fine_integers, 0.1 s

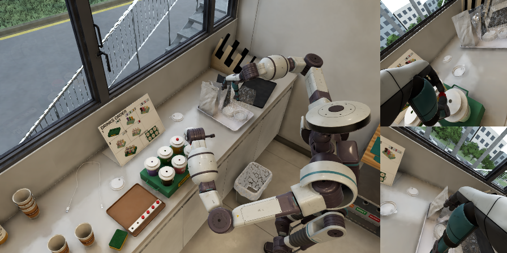R 583 -470 340, 0 -1 -100, 77 -64 0, 116, tips 21 -10 153, 30 126 155, 6 126 155. L 740 -98 193, 3 -5 -100, -58 82 -6, 4, tips 24 -40 133, 27 -73 135, 9 -56 79. Base. Camera 431 1089 1579, 18 -68 -71, -96 -27 1
58320,-46979,33958,28379,13385,-91,11614,2121,-1046,15286,3016,12586,15468,587,12632,15453,74049,-9830,19334,-9451,29813,-939,352,2407,-4036,13309,2680,-7264,13549,874,-5591,7904,0,0,0

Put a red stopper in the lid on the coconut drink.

58319,-47006,33944,28382,13385,-89,11617,2087,-1020,15284,3009,12570,15469,539,12663,15442,74131,-9888,18634,-9448,29816,-940,0,2485,-4685,13056,2787,-6590,13282,876,-5601,7906,-7,-15,1
